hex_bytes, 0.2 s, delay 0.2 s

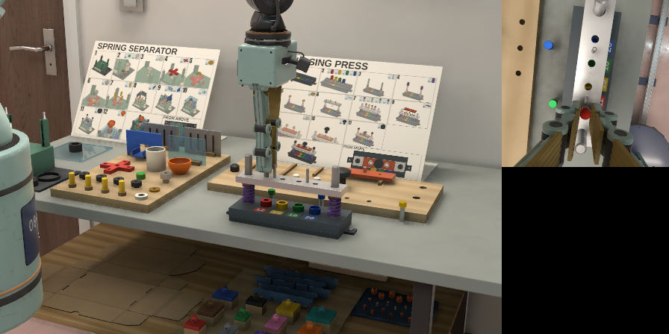R 34 447 1459, 0 100 0, -41 0 -91, 14. Base. Camera 579, 0 30 95, 100 0 0

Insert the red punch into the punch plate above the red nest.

801800824800800800F4C800800800
